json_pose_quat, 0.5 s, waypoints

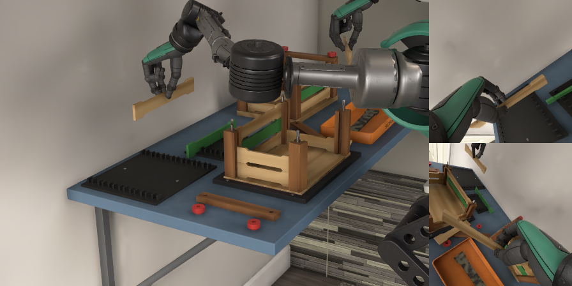R 435 -329 237, -1 1 -100, 91 42 -1, 2, tips 14 37 124, 23 54 125, 6 55 125, -10 39 58, -22 42 51. L 684 152 203, 6 1 -100, -100 0 -6, 3, tips 15 -37 124, 24 -54 126, 7 -55 126, -9 -38 59, -21 -40 55. Base. Camera -285 1435 667, 51 -79 -35, -84 -54 -3
{"right": {"position": [0.435, -0.329, 0.237], "rotation": [0.006, -0.541, -0.841, 0.000], "gripper": 0.002, "thumb": [0.014, 0.037, 0.124], "index": [0.023, 0.054, 0.125], "middle": [0.006, 0.055, 0.125], "ring": [-0.010, 0.039, 0.058], "little": [-0.022, 0.042, 0.051]}, "left": {"position": [0.684, 0.152, 0.203], "rotation": [0.027, -0.707, 0.707, -0.018], "gripper": 0.003, "thumb": [0.015, -0.037, 0.124], "index": [0.024, -0.054, 0.126], "middle": [0.007, -0.055, 0.126], "ring": [-0.009, -0.038, 0.059], "little": [-0.021, -0.040, 0.055]}, "base": [0.000, 0.000, 0.000]}

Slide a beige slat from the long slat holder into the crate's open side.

{"right": {"gripper": 0.000, "thumb": [0.015, 0.053, 0.119], "index": [0.022, 0.046, 0.121], "middle": [0.005, 0.046, 0.121]}, "left": {"position": [0.517, 0.060, 0.201], "rotation": [0.004, -0.708, 0.706, 0.005], "gripper": 0.000, "thumb": [0.016, -0.051, 0.119], "index": [0.022, -0.047, 0.123], "middle": [0.006, -0.047, 0.122], "little": [-0.020, -0.040, 0.055]}}
